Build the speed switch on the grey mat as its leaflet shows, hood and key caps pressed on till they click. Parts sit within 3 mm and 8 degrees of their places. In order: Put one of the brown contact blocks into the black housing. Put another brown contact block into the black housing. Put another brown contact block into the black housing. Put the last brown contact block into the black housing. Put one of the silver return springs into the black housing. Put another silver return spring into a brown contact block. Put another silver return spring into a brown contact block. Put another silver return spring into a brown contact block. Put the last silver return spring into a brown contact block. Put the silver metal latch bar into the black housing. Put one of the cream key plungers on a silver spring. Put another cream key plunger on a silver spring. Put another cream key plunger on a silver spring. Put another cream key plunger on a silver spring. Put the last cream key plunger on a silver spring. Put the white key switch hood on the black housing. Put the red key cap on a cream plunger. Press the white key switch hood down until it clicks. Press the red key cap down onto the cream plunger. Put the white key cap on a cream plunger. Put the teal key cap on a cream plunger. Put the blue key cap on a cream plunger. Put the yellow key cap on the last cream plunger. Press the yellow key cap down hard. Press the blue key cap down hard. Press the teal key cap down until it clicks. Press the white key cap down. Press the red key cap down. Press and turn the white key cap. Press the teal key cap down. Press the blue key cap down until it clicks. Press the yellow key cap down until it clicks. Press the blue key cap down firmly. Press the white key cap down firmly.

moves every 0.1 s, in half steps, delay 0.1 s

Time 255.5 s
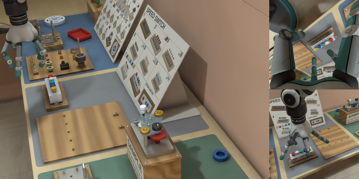C530 R393667601500600500596500527090t500447646i613463629m531543646r469543646l389464631e364546522

done
